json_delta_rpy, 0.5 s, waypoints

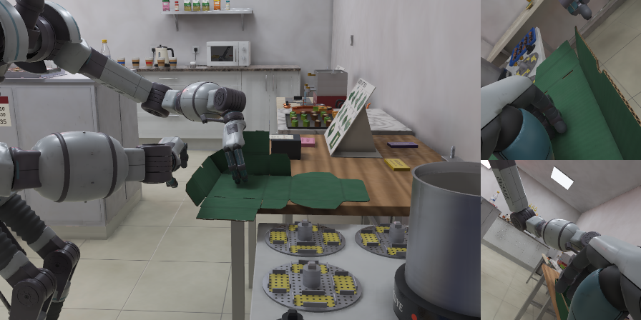R 555 -135 133, 6 66 -75, 9 74 67, 43, tips 21 26 153, 30 90 154, 6 90 155. L 721 47 75, 22 -2 -97, -6 100 -3, 43, tips 21 -26 153, 30 -90 155, 6 -90 154. Base. Camera 798 -1400 492, -5 97 -25, 100 5 -1

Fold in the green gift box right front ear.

{"right": {"position": {"x": 2.6, "y": -0.3, "z": -12.1}, "rotation": {"roll": -0.1, "pitch": 0.1, "yaw": 0.0}, "grip": 0.37, "thumb": {"thumb_x": 0.1, "thumb_y": -0.4, "thumb_z": 0.0}, "index": {"index_x": 0.0, "index_y": 0.2, "index_z": 0.0}, "middle": {"middle_x": 0.0, "middle_y": 0.0, "middle_z": 0.2}}, "left": {"position": {"x": 0.3, "y": 0.3, "z": -14.2}, "rotation": {"roll": -0.7, "pitch": 0.4, "yaw": -0.1}, "grip": 0.37, "thumb": {"thumb_x": 5.0, "thumb_y": 0.0, "thumb_z": 1.0}, "index": {"index_x": 1.0, "index_y": -1.8, "index_z": -0.2}, "middle": {"middle_x": 0.0, "middle_y": 0.5, "middle_z": 0.5}}}
